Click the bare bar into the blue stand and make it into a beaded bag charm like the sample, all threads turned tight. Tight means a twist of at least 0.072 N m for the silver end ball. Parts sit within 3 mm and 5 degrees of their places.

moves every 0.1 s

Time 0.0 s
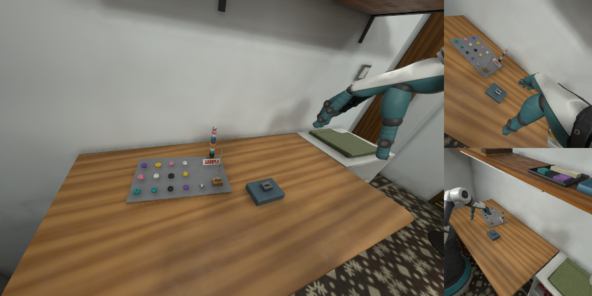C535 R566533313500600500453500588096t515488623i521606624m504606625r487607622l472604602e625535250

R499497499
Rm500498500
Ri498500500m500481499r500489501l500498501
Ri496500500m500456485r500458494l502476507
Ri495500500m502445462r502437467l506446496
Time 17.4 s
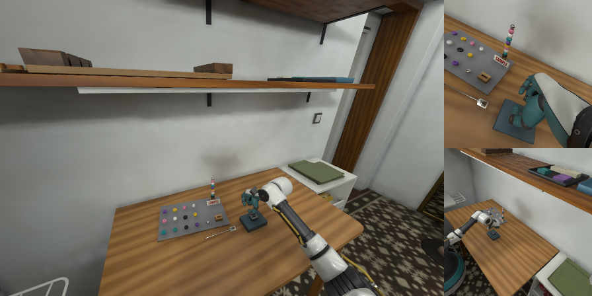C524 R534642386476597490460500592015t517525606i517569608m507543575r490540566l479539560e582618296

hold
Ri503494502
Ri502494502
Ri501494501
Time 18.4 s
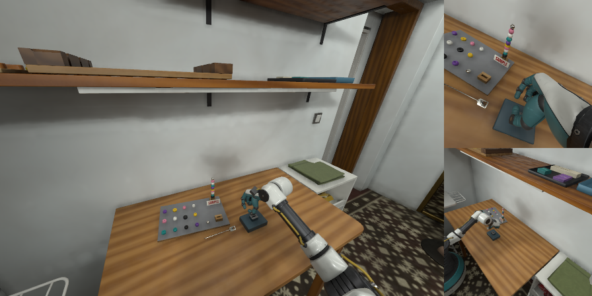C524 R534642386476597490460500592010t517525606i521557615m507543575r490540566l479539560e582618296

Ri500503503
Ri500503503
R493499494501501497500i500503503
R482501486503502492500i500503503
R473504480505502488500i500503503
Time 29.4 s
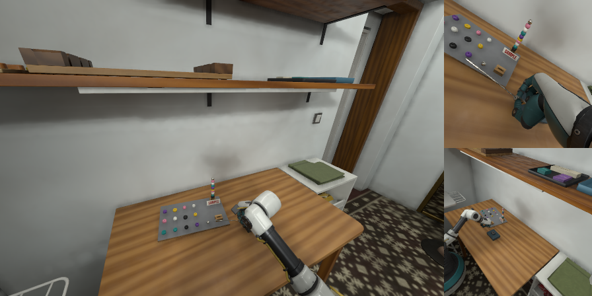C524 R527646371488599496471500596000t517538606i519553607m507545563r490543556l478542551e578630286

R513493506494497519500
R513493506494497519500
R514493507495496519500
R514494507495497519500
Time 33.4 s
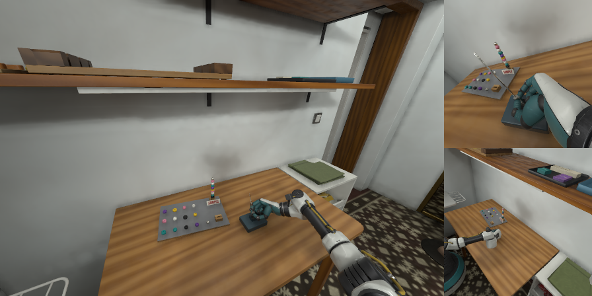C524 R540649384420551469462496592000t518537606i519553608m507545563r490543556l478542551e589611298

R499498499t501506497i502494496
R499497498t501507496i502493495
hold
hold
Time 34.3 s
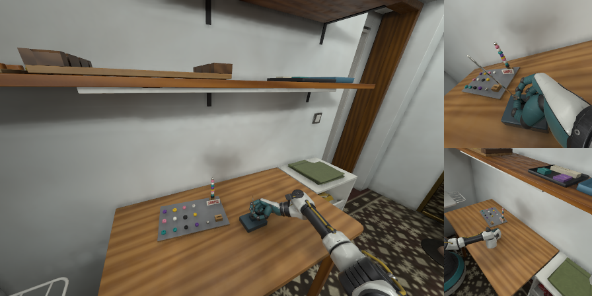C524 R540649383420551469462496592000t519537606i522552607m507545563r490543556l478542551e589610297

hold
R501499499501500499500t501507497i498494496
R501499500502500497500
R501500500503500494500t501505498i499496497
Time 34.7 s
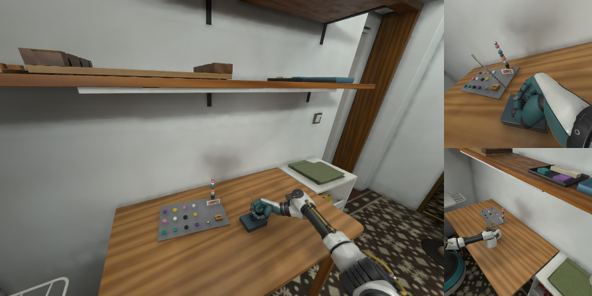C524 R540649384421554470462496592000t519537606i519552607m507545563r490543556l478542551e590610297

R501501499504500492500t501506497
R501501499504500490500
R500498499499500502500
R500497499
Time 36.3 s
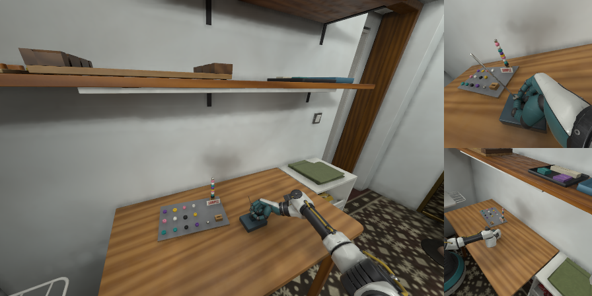C524 R540650384423557471462495592000t519537606i519553607m507544567r490542559l479541554e590610297

R502502500i501496498m500501499r500500499l500500499
R503502500t500505498m500501498r500501498
Rt500505497i501495497m500500497l500501498
Rt500506497m500500497r500501498
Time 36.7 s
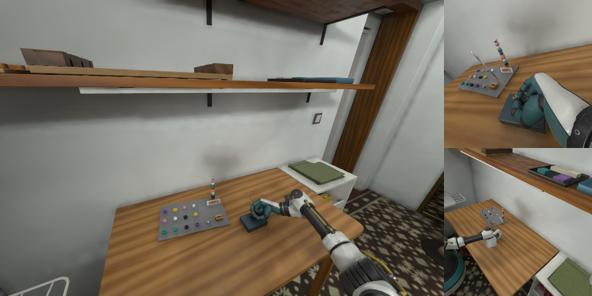C524 R541650384423557471461495592000t519537607i520552607m507544564r490542557l479541552e590610298

R502501500t499506497l499501499
hold
hold
hold
R502502500
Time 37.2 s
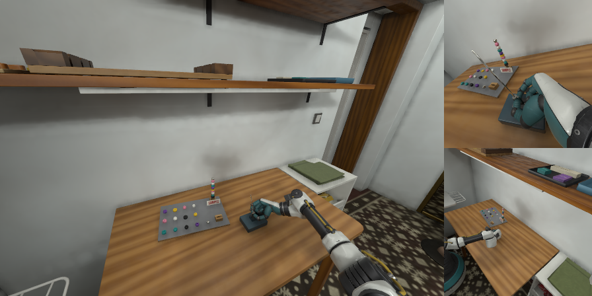C524 R541650384423557471461495592000t519537607i520552607m507545563r490543556l478542551e590610298

R503502500
R504501500499501500500
hold
R503500500
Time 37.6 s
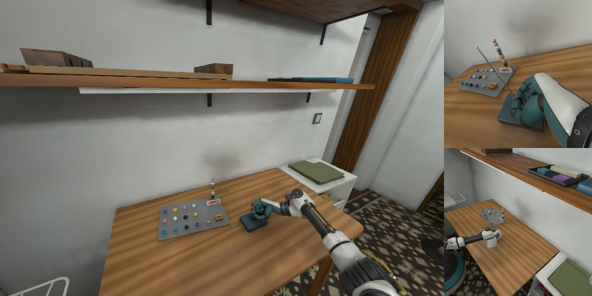C524 R541650385423557471462496592000t519537607i520552607m507545563r490543556l478542551e590610298

R503500500
hold
R502500500
hold
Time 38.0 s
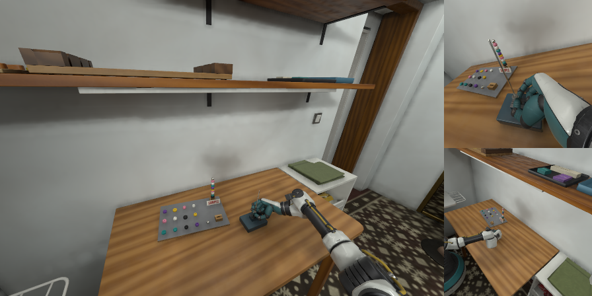C524 R542650385423556471462496592000t519537607i520552607m507545563r490543556l478542551e590610298

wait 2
R500499499
R499498498501500499500
R499497498502500497500
R498497498502500496500t499505497i500496498r499501499
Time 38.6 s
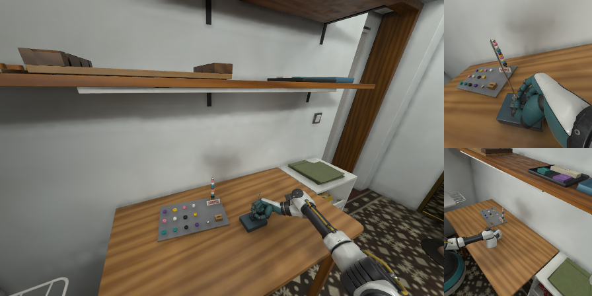C524 R542650384423557471462496592000t519538607i520552607m507545563r490543556l478542551e591610297

R498497498502500495500t499503498i500498499m500500501r499500500l501500500
R498497498503500495500m500500502r500499502l501499501
R499497499502500496500i500498499m500500503l501499502
Rm500500503r500499503l501499502
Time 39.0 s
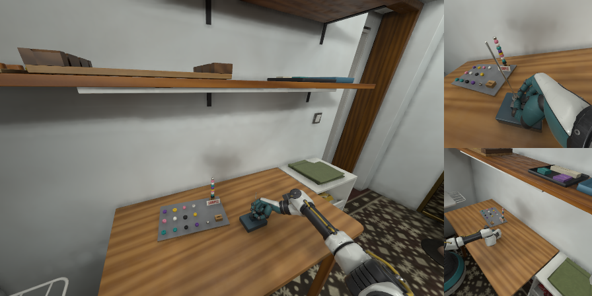C524 R541650384427563473462495592000t518537606i520553608m507545564r490542557l478541552e592609296

R499498499l500499502
hold
hold
hold
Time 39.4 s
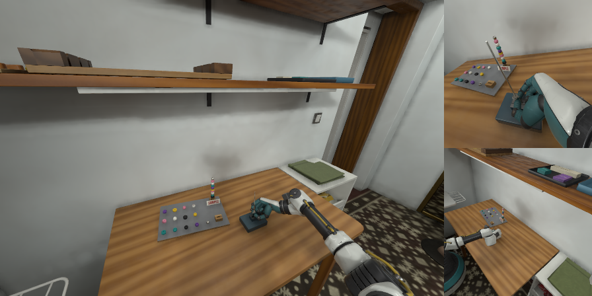C524 R541650384428564473462495592000t518537606i519553608m507544567r490541560l478540554e592609296

hold
R498498498
hold
R498499498
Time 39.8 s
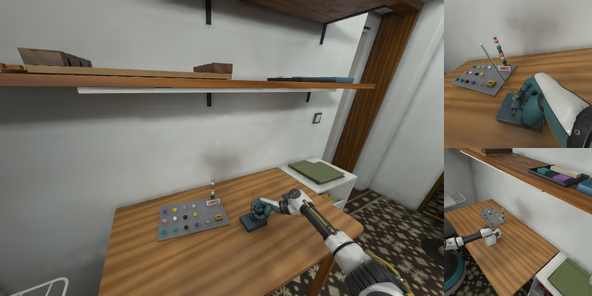C524 R541650384428564473462495592000t518537606i519553608m507544567r490541560l478540554e592609296

hold
R499500499
R499500499
R499501499
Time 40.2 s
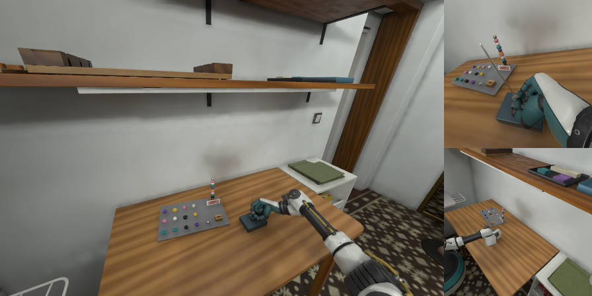C524 R541650384428564473462495592000t518537606i519553608m507544567r490541560l478540554e592610296

R500501499
R499498499
hold
hold
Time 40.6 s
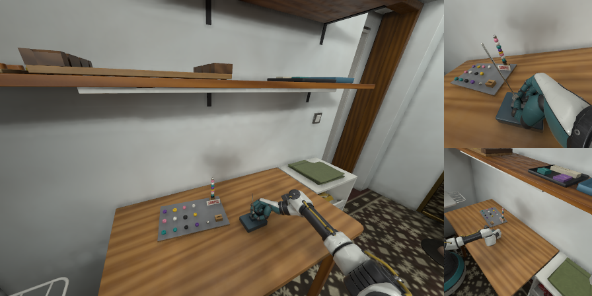C524 R541651384428564473462495592000t518537606i519553608m507544567r490541560l478540554e592610296

hold
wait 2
Rt499503499r500500499
R500498499
R501498499r501500500
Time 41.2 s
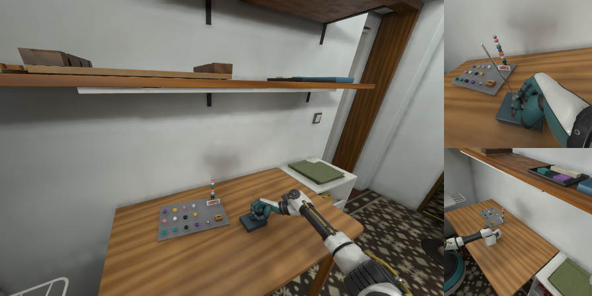C524 R541650384428564473462495592000t518537606i519553608m507544567r490541559l478540554e592610296

R501498500m500499501r500500501
R501498500
hold
hold
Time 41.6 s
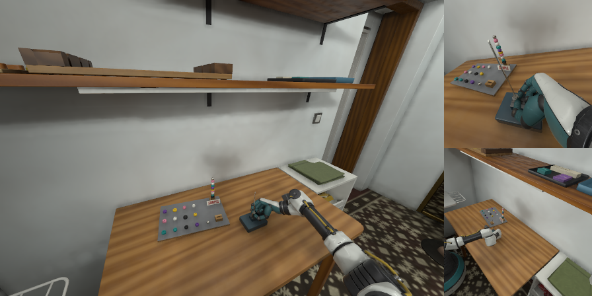C524 R541650385428564473462495592000t518537607i519553608m507543567r490541560l478540554e592610296

Rt500502499i500499499
Rt500499500i500499500
Rt500498500i500502500
Rt500495501i500504500
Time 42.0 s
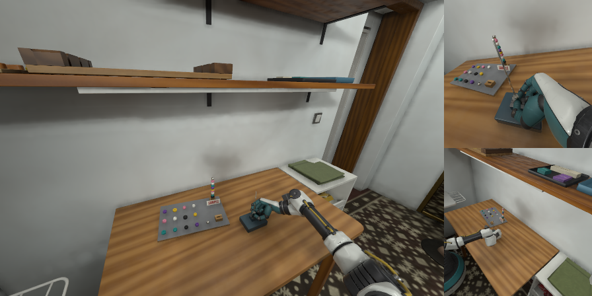C524 R541650385428564473462495592000t518536607i519554608m507543567r490541560l478540554e592610296

Rt500492498i499512499m500500502r500500501l500500501
Rt499489500i498511500m500499503r500499503l501499502
Ri499507500m499500505r500498503l501499504
Rt499499501m499500504r500499503l501499504
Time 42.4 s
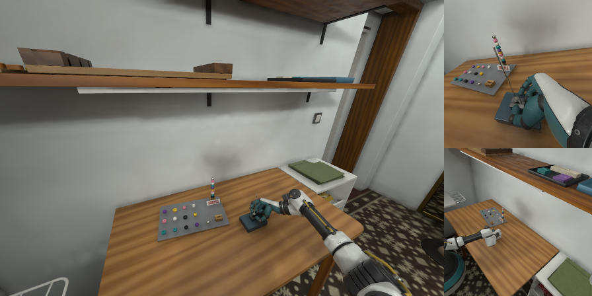C524 R541650385428564473462495592014t517525606i518565607m506543572r490540563l479539557e591610296

R499497498501500497500t500503500m500501503r500500502l500500502
R500496498503499490500t500504499r500500502l500500502
R499494498505499485500m500500501r500500502
R499493497506499484500t500501500
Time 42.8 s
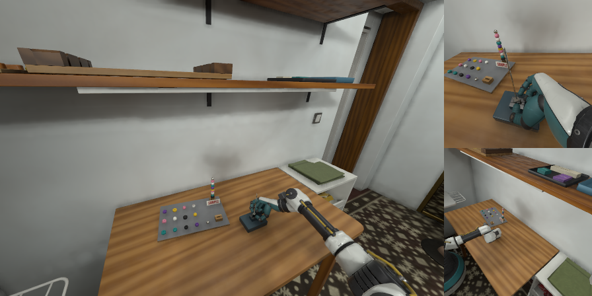C524 R542650384438575476460497592010t517529606i518565608m506543574r490540566l479539560e593609295

R499494497506499484500
R499494498506499483500
R498494499506499483500
R497494499506499484500
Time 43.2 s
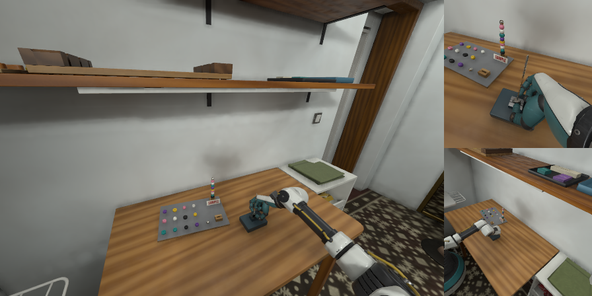C524 R542649384458589482458498591010t517529606i518565608m506543574r490540566l479539560e595609293

R498494498506499484500
R498494498506499484500
R498495498504499487500
hold
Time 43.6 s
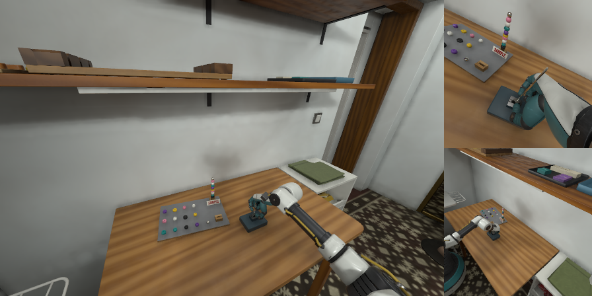C524 R543647384476596488457500590010t517529606i518565608m506543574r490540566l479539560e592612293

R499497499501500498500
R500498499
hold
Rt500504500i500495500
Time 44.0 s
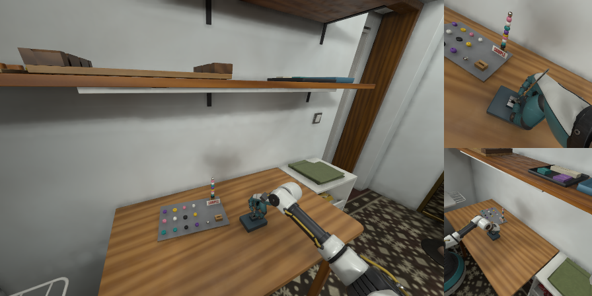C524 R543647384477597489457500590010t517529606i518565608m506543574r490540566l479539560e592613293

hold
Rt500504500i500495500
Ri501495500
Rt500502500i501495500
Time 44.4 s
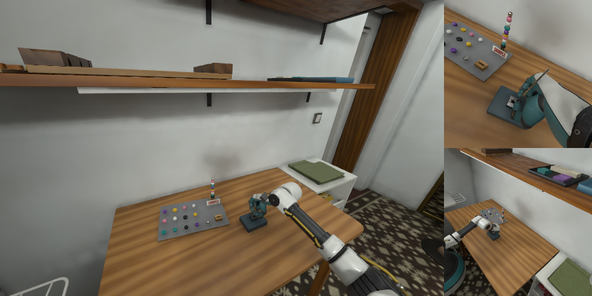C524 R543647384477597489457500590002t517534606i518558608m506543574r490540566l479539560e592613293

Rt500502500i501495500
Rt500503500i500495500
Rt500503500i500495500
Rt500503500
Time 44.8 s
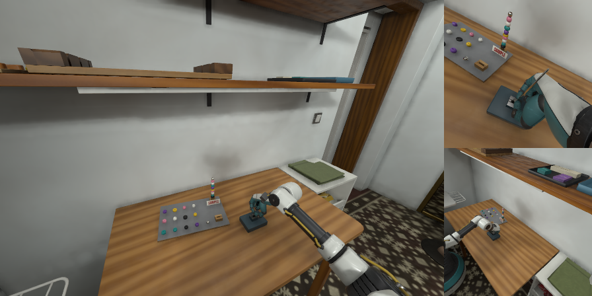C524 R543647384477597489457500590000t517536607i519554609m506543574r490540566l479539560e592613293

Rt500500499i500499499
Rt501502497i501497497m500501498r500501498l500500498
Rt501504497i501495497m500500497r500500497l501500497
Rt501505498i501495498m500500497
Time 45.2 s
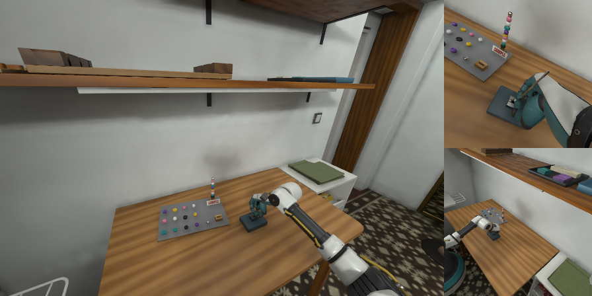C524 R543647384477597489457500590000t518537605i519552607m506543571r490540564l479539558e592613293

R499500499t500504499m500500497r500500497l501501497
R499503499m500500497r500500497
R500504498m500500497l501500498
R500506498m500500497r500500497l500500498
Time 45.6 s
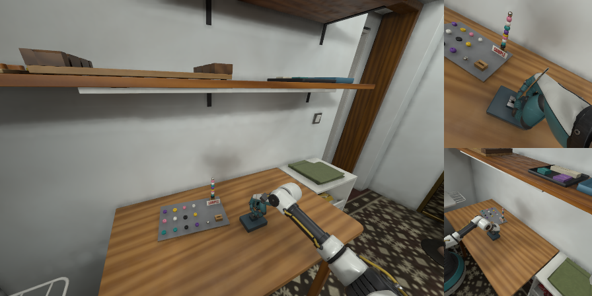C524 R543648385477597490457499590000t518538605i519552607m506543568r490540561l479539555e592613293

R500508498m500500497l500500498
R500510498
R500512498m500500497r500501498l500501498
R500513498
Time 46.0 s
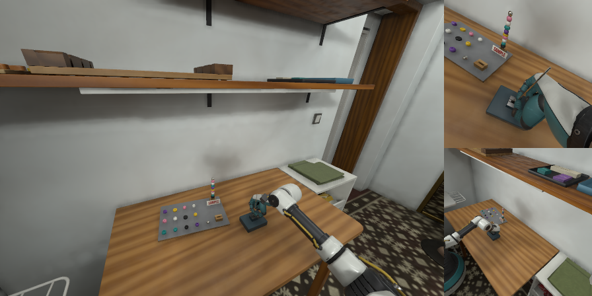C524 R543649386476597490457499590000t518537604i520552606m506544564r490541558l479540553e591614294

R500513497
Rm500501499r500501499l500501499
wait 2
R500509498m500501500r499501499
R500506498
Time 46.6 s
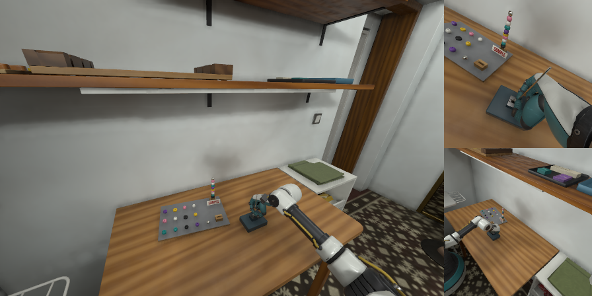C524 R543648386477597490457499590000t518538604i520552606m506545563r490542556l478541551e591614294

R500502498
R500499497
R499496497
R499493498
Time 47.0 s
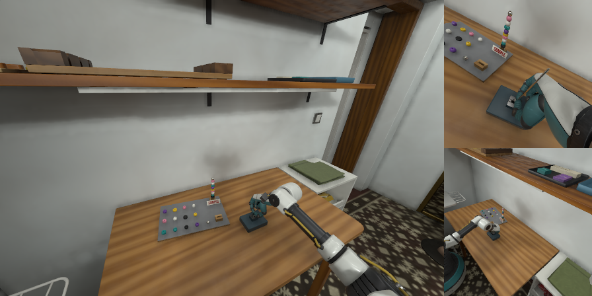C524 R543648384477597489457500590000t518538605i519552608m506545563r490542556l478541551e592613293

Rr500501499
R499495498t501504499i501494497
Rt501504498
hold
Ri501494496
R499498498
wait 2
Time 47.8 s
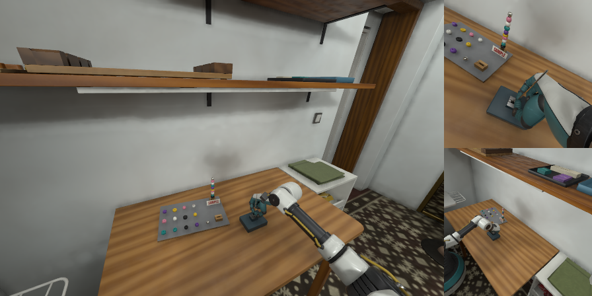C524 R543647384477597489457500590000t517538606i519552608m506545563r490543556l478541551e592612293

hold
Rt501502499i501496498
Rt500501500i500499500
Rt500498500i500502500
Rt500496501i499504500
Rt500492500i499510499m500500502r500499501l500499501
R500498499t500486500i498517499m500501504r500499502l500499504
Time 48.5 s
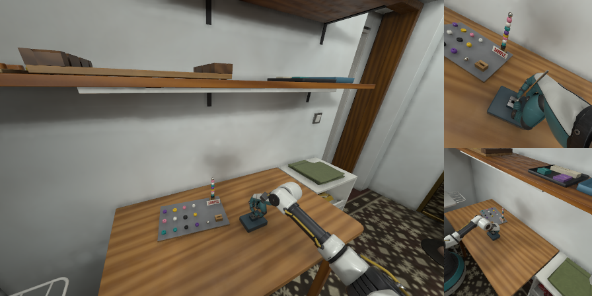C524 R543647384477597489457500590005t517532606i518559608m506545564r490542556l478541552e592612293

Rt500490500i499513499m500500506r500498506l500499503
Rm500500506r500499504l501499506
Rm500499505r500497504
Rm500499504r500498503l501499504
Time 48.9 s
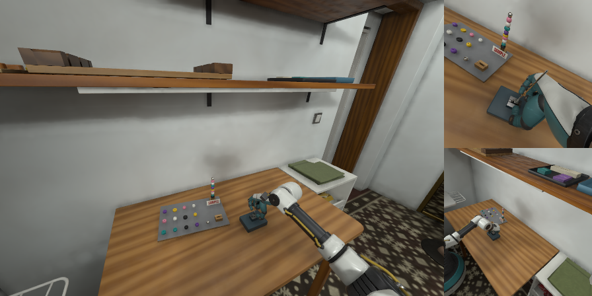C524 R543647384477597489457500590018t517524606i517570608m506545571r490540562l478539558e592612293

R501495499m500499504r500499503
R503489498
R505477497r500500502
R508460496r500501502
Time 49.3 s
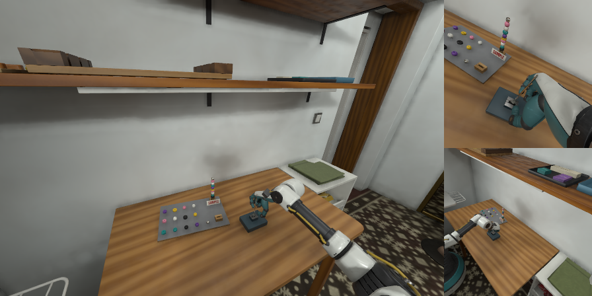C524 R544641384477597489457500590017t517524606i517570608m506544574r490539565l479539559e595609293

R508447496
R506441496
R500443497
R489446499500499500500
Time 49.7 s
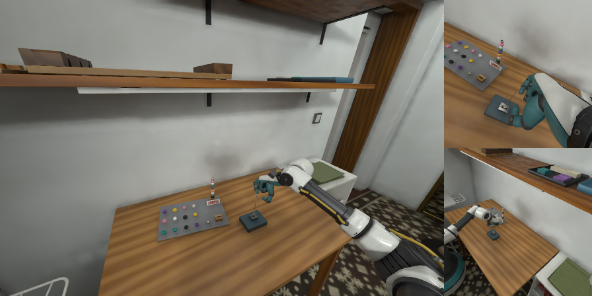C524 R546618383477597489457500590017t517524606i517570608m506544574r490540566l479539559e603592296

R475457500501497499500
R460475501501495498500
R450490502502494496500
R444497502502494496500
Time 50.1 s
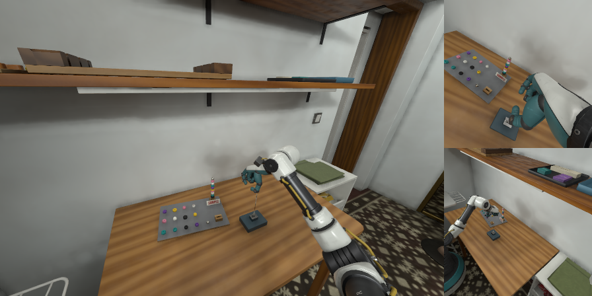C524 R530609384481598490451499587017t517524606i517570608m506544574r490540566l479539559e583606306

R442498502503494496500
R442498501503494496500
R442499501503493496500
R443504501503493496500
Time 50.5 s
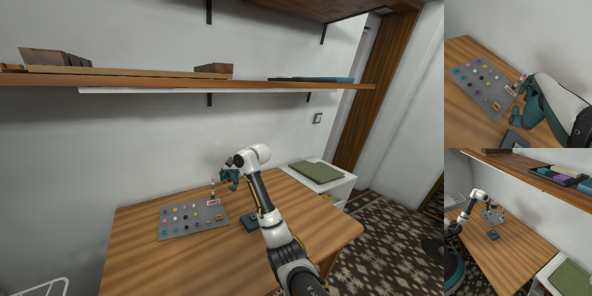C524 R506610385486599492443499582017t517524606i517570608m506544574r490540566l479539559e550615313

R446511501503494496500
R450522501503494496500
R455531501503494496500
R458536500503494496500
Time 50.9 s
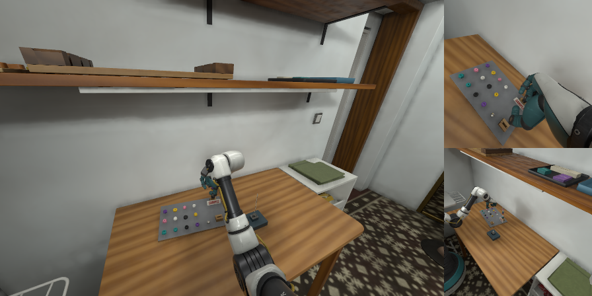C524 R487620386493600495436499577017t517524606i517570608m506544574r490540566l479539559e526618310

R458539500503494496500
R459538500503494496500
R459539500503494497500
R461539501503494497500
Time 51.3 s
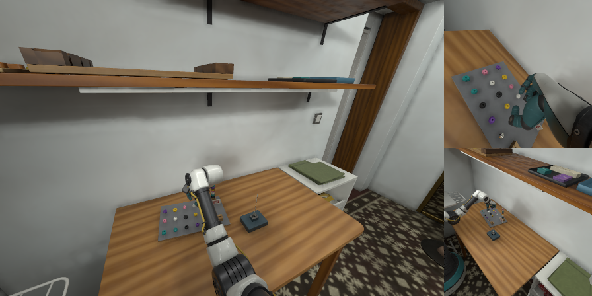C524 R470637386498600498429500571018t517524606i517570608m506544574r490540566l479539559e513619303

R464539500503495498500
R475532500502498499500
R487523499
R496513500
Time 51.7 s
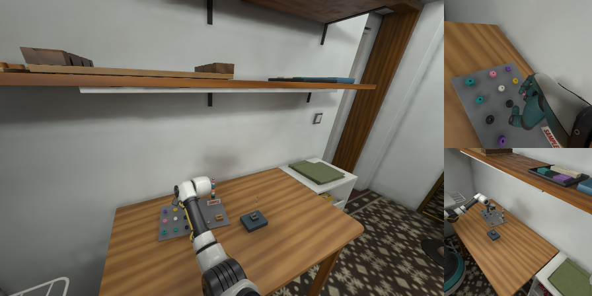C524 R462650387500600499427501569018t517524606i517570608m506544574r490540566l479539559e507619300

R499506499
hold
hold
hold
hold
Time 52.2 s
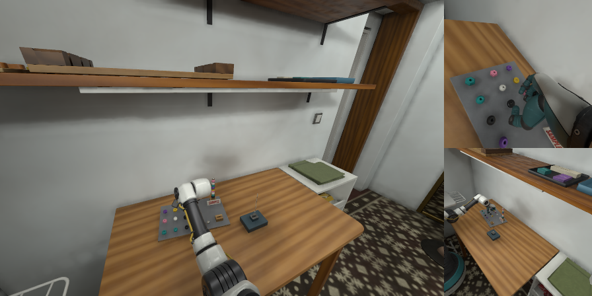C524 R461651387500600500427500569018t517524606i517570608m506544574r490540566l479539559e507620299

R501513499
R502526499
R502526499
R501514499
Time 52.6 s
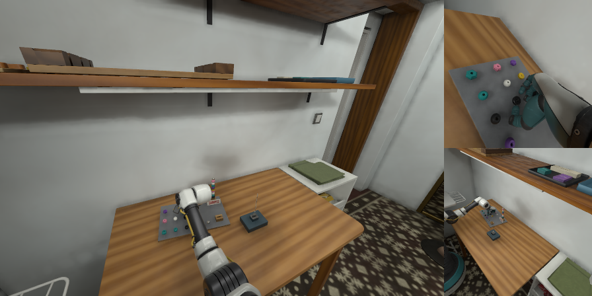C524 R462659387500600499427500569018t517524606i517570608m506544574r490540566l479539559e508621299

R500505499
R500502498
Ri499500501
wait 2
Rt500505500i500496501
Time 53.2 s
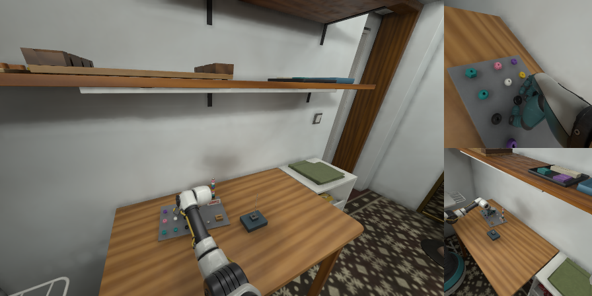C524 R462660388499600500427500569017t517524606i517569607m506544574r490540566l479539559e508621299

hold
Ri500496501
Ri500496500
Ri500496501
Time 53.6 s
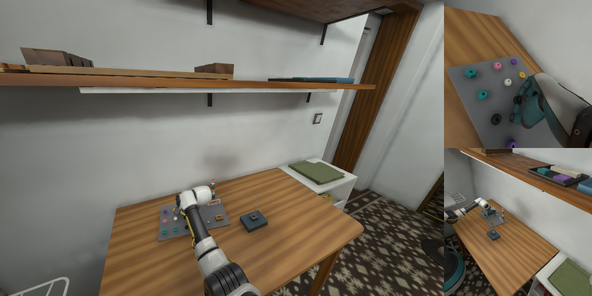C524 R462660388499600500427499569011t517529606i518565607m506544574r490540566l479539559e509621299

Rt500497501i500496501
Ri500496501
Rt500501500i500499500
Rt500504499i500498499m500500498r500500498l500500499
Rt501506498i501497498m500500497r500500497l501500497
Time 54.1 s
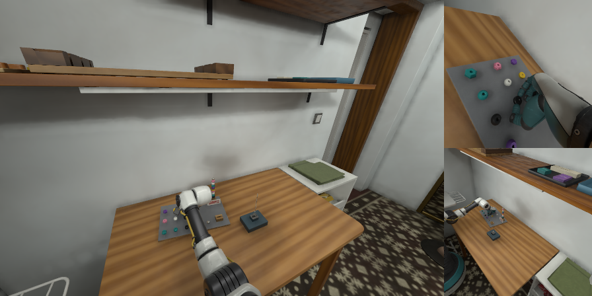C524 R462660388499600500427500569009t517529606i518562607m506544574r490540566l479539559e509621299

Rm500500497
Rt501504499i501495499m500500497r500500497l501501497
R500499498m500500497r500500497l501500498
R500496498m500500497l500500498
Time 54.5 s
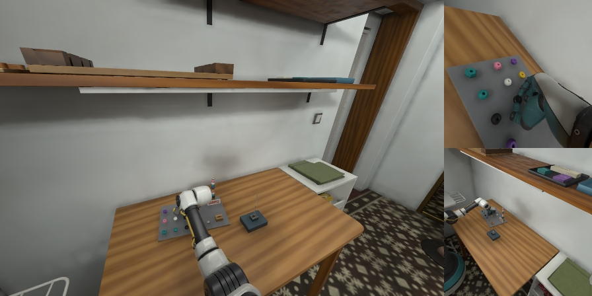C524 R462660388499600500427500569007t518531606i518562607m507544570r490540562l479540555e509621299

R501488498m500500497r500500497l500500498
R503477498
R511467498i501494497m500500497r500501497l500501498
R522460498
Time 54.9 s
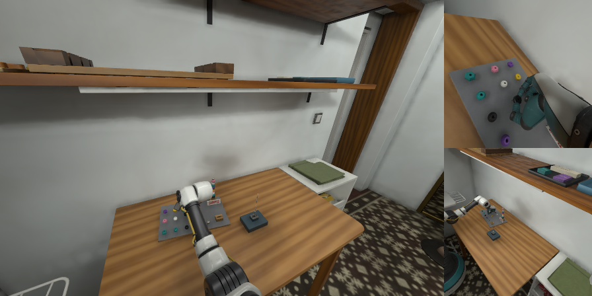C524 R464653387500600500427500569007t518531606i518562608m507544567r490540559l479540553e509621299

R532457498m500500497l500501498
R536458498t499503498r500501499
R538460498
R538460499m500501499l500501499
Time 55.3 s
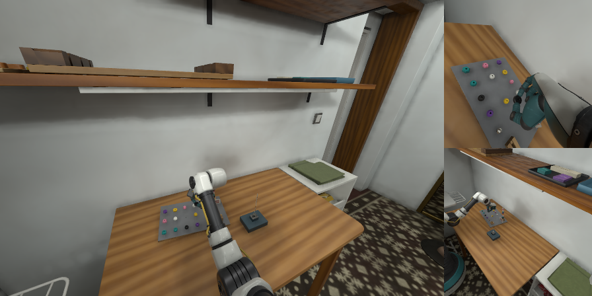C524 R478636387500600500428500569007t518531606i518562608m507544564r490541557l478541551e518622303

R538460499i501495497m500501499r499501499
R538459498
R541463497
R544469497
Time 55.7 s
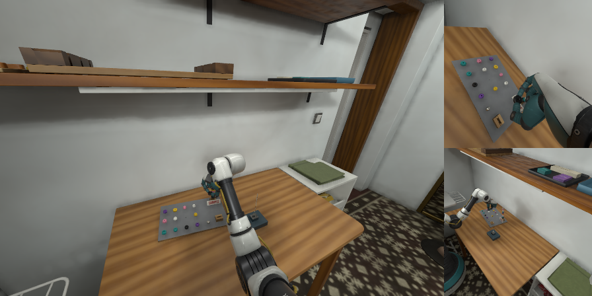C524 R494620387500600500427500569007t518531606i518562607m507545563r490542556l478542551e530618310

R548478498
R551487498
R553494498
R554497498
